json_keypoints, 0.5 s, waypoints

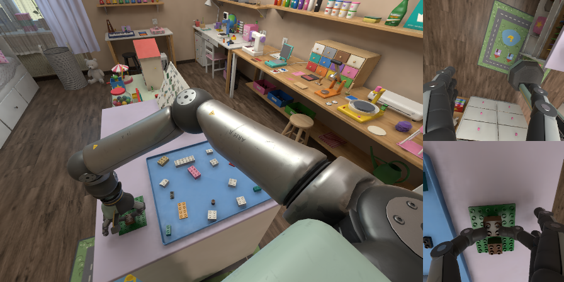R 503 74 41, 1 1 -100, 15 99 1, 17, tips 0 -19 129, 23 77 145, 0 16 131, -23 78 145. L 421 557 331, 0 0 -100, 0 -100 0, 126, tips 0 76 145, 23 -74 147, 0 -74 147, -23 -74 147. Base. Head -32 43. Camera 125 -40 673, 62 -38 -69, -52 -85 0
{"right": {"points": [501.8, 73.0, 160.9, 499.7, 55.6, 40.7, 505.4, 92.0, 41.0], "thumb": [0.0, -19.0, 129.3], "index": [23.0, 77.4, 145.0], "middle": [0.0, 15.6, 131.0], "ring": [-23.0, 77.6, 145.4]}, "left": {"points": [421.5, 557.3, 451.1, 421.3, 484.1, 331.2, 421.3, 630.2, 331.0], "thumb": [0.0, 75.7, 144.9], "index": [23.0, -74.1, 146.5], "middle": [0.0, -74.1, 146.5], "ring": [-23.0, -74.1, 146.5]}, "base": [0.0, 0.0, 0.000], "head": [-0.550, 0.759]}

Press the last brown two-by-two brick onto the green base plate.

{"right": {"points": [501.3, 71.6, 160.9, 500.4, 61.6, 40.8, 503.8, 83.4, 41.0], "thumb": [0.0, -12.5, 125.6], "index": [23.0, 78.2, 144.9], "middle": [0.0, 4.7, 125.7], "ring": [-23.0, 78.0, 145.2]}, "left": {"points": [421.6, 557.3, 450.9, 421.4, 484.2, 330.9, 421.4, 630.3, 330.8]}}
